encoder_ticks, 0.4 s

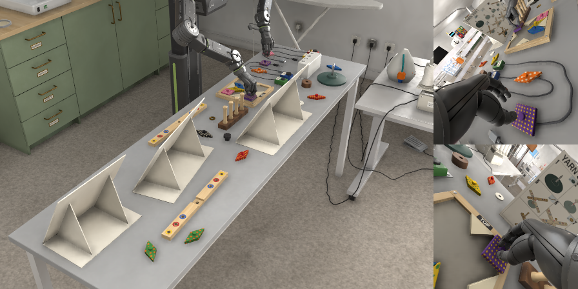R joints 60 57 -108 108 11 -46 88, 456 -229 52, 0 0 -100, 100 9 0, 7, tips 13 29 105, 20 48 105, 5 50 105, -8 35 51, -18 34 46. L joints 39 73 -95 129 7 -33 54, 314 200 76, 0 0 -100, -77 64 0, 27, tips 12 -19 104, 20 -59 105, 6 -59 105, -8 -34 56, -18 -33 50. Torso joints 843. Base. Camera 1515 -2175 1249, -45 69 -56, 84 54 -1
2735,2695,824,3274,2174,1530,3052,7,13,29,105,20,48,105,5,50,105,-8,35,51,-18,34,46,2496,2879,968,3513,2124,1670,2657,27,12,-19,104,20,-59,105,6,-59,105,-8,-34,56,-18,-33,50,843,0,0,2048

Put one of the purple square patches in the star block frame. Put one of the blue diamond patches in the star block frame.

2715,2682,828,3247,2155,1543,3064,0,13,36,103,20,46,105,5,46,104,-8,35,51,-17,34,47,2497,2878,968,3513,2124,1669,2657,27,13,-19,104,20,-59,105,6,-59,105,-8,-34,56,-18,-33,50,843,0,0,2048
